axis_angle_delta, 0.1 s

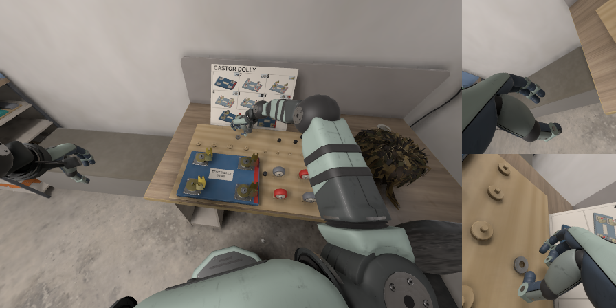R 668 -180 41, 0 0 -100, 77 64 0, 22, tips 14 15 91, 14 63 91, 5 36 62, -8 34 55. L 417 302 251, 0 0 -100, -98 -18 0, 45, tips 12 -10 105, 19 -68 105, 5 -68 106, -8 -34 55. Base. Camera 127 -16 594, 60 -14 -79, -22 -97 0

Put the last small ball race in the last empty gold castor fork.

right position: 0.1 0.2 -1.4; gripper: 1.8; thumb: -0.1 0.2 -0.1; index: 0.0 -0.3 -0.1; middle: 0.0 0.0 -0.1; ring: 0.0 0.0 -0.1
left position: 0.0 0.0 0.0; gripper: 4.5; thumb: 0.0 0.1 0.0; index: 0.0 0.0 0.0; middle: 0.0 -0.1 0.0; ring: 0.0 0.0 0.0
base: 0.0 0.0 0.0
